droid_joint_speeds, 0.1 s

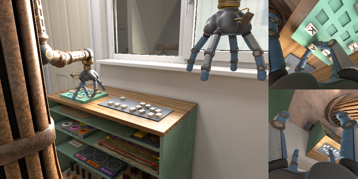R joints 87 87 -121 132 66 -70 -40, 416 -417 319, 0 0 -100, 0 100 0, 195, tips 0 -110 179, 109 0 179, 0 109 179, -109 0 179. L joints -23 -3 53 93 3 -91 -110, 450 481 43, 0 0 -100, -18 98 0, 28, tips 0 23 179, 136 0 165, 0 -25 179, -136 0 165. Torso joints 621. Base. Camera -180 -648 419, 66 70 -26, 73 -69 -1

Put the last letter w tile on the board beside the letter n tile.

[0.00, 0.00, 0.00, 0.00, 0.00, 0.00, 0.00, 0.00, 0.000, 0.000, 0.000, 0.000, 0.000, 0.000, 0.000, 0.000, 0.000, 0.000, 0.000, 0.000, -0.06, -0.10, -0.13, 0.26, 0.07, -0.18, 0.17, 0.84, 0.000, 0.000, 0.000, 0.030, 0.000, -0.025, 0.000, 0.000, 0.000, -0.032, 0.000, -0.026, 0.000, 0.000, 0.000, 0.00]
